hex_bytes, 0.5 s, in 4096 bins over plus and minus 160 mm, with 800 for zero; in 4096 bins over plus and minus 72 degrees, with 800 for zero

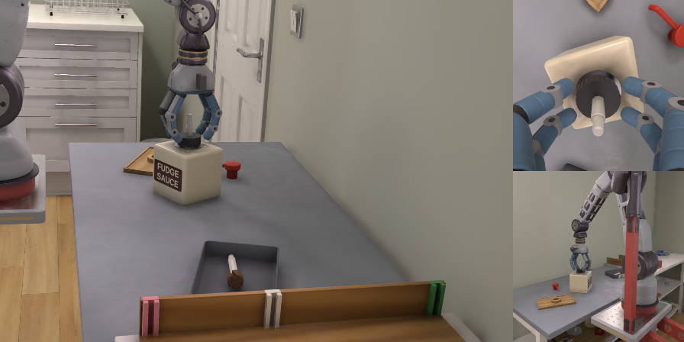R -109 459 1543, 0 100 1, 86 0 51, 50, tips 18 -33 146, 18 33 146, -18 33 146, -18 -33 146. Camera 600, 2 33 94, 100 -7 0

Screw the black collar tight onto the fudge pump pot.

7E97F37ED7FF8017DDACC8068428058007BD8008007BB8058008437FF
